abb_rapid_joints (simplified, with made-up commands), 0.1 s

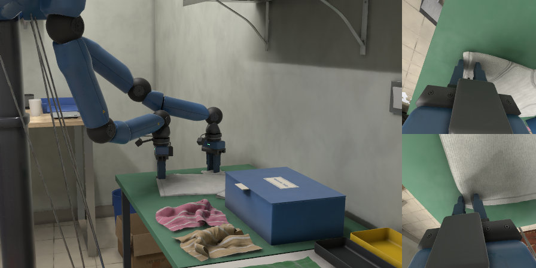R joints -41 16 80 0 -96 46, 424 80 814, 0 0 -100, -9 -100 0, 23. L joints -9 44 33 0 -76 37, 652 123 815, 1 0 -100, 46 -89 0, 26. Torso joints 718. Base. Camera 81 -1849 1334, 25 95 -18, 97 -25 0
T_ROB_R: MoveAbsJ [-40.7,16.0,79.5,-0.1,-95.6,45.9], v10, fine, tool0;
T_ROB_R: g_MoveTo 23.1;
T_ROB_L: MoveAbsJ [-9.2,44.0,32.7,0.0,-76.4,36.7], v10, fine, tool0;
T_ROB_L: g_MoveTo 26.5;
Set_torso [717.9];
Set_base [0.0,0.0,0.0];

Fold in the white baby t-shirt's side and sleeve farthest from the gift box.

T_ROB_R: MoveAbsJ [-40.5,15.8,79.4,-0.1,-95.3,45.7], v30, fine, tool0;
T_ROB_R: g_MoveTo 20.1;
T_ROB_L: MoveAbsJ [-9.4,45.5,29.2,-0.3,-74.8,37.0], v150, fine, tool0;
T_ROB_L: g_MoveTo 22.5;
Set_base [-0.1,0.0,0.0];
